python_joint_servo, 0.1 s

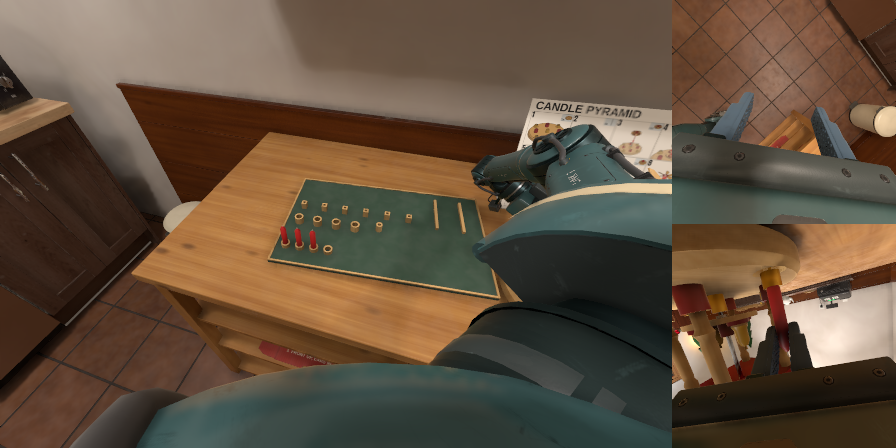R joints 69 66 -129 38 -97 104 138, 155 -725 98, -93 -23 -28, 24 -97 0, 13. L joints 124 40 -112 97 -85 103 124, 485 274 343, 12 40 -91, 96 -27 0, 70. Torso joints 441. Base. Head -34 46. Camera 96 -45 551, 57 -39 -72, -56 -83 0
right.servo_j([1.209, 1.145, -2.251, 0.660, -1.700, 1.810, 2.414])
right.gripper.move(0.013)
left.servo_j([2.165, 0.699, -1.948, 1.690, -1.481, 1.794, 2.160])
left.gripper.move(0.070)
torso.move(0.441)
base.move(0.000, 0.000, 0.000)
head.move(-0.599, 0.801)

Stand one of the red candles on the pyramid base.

right.servo_j([1.196, 1.139, -2.248, 0.637, -1.692, 1.797, 2.401])
right.gripper.move(0.010)
left.servo_j([2.165, 0.697, -1.947, 1.688, -1.480, 1.795, 2.161])
